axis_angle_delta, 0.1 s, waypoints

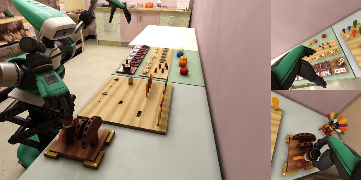R 373 -489 139, -1 1 -100, 67 -74 -2, 30, tips 8 25 124, 26 67 125, 8 71 125, -10 43 56, -22 42 51. L 520 197 312, 0 0 -100, -100 0 0, 96, tips 15 12 123, 21 -106 124, 4 -106 125, -13 -107 122, -28 -104 102. Base. Camera 601 -956 502, 2 86 -52, 100 -1 2

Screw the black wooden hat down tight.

right position: -0.2 0.0 0.0; rotation: 0.00 -0.01 1.00 35.0; gripper: 4.5; thumb: 0.5 -0.6 0.1; index: -0.2 1.0 0.0; middle: -0.2 0.9 0.0; ring: 0.0 -0.2 0.8; little: 0.1 -0.2 0.5
left position: -0.1 0.0 0.0
base: 0.1 0.1 0.0
